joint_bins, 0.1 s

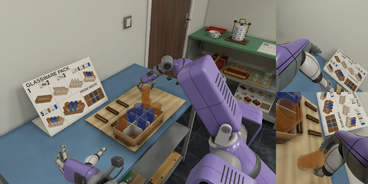R joints 132 67 -79 91 88 -66 -23, 618 -351 107, 21 -25 -95, 75 66 -1, 50, tips 15 12 124, 24 77 125, 6 77 125, -10 40 60. L joints 53 70 38 119 88 -71 83, 484 338 317, 52 -79 -33, -84 -54 -5, 96, tips 15 12 123, 21 -106 124, 4 -106 125, -13 -107 122. Torso joints 249. Base. Camera 152 630 815, 39 -73 -56, -87 -49 3

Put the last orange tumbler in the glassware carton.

132 126 131 125 129 121 127 94 128 128 128 128 128 128 128 128 128 128 129 127 128 128 128 128 128 128 128 255 128 128 128 128 128 128 128 128 128 128 128 128 128 128 128 128
